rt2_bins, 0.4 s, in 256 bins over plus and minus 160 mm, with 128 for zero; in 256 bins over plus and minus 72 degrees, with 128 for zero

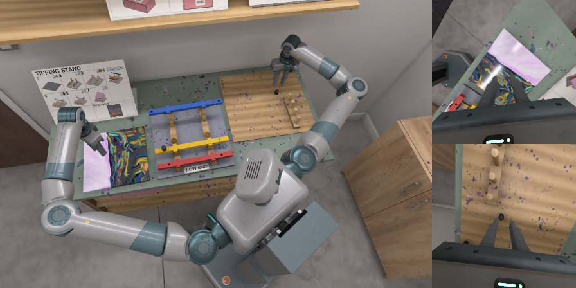R 475 -598 101, -1 1 -100, 46 89 1, 32. L 659 335 185, 0 0 -100, 94 34 0, 36. Base. Camera -43 283 1228, 35 -30 -89, -63 -77 1

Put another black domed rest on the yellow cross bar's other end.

0 127 123 109 128 128 128 192 128 128 128 128 128 128 182 128 128 128
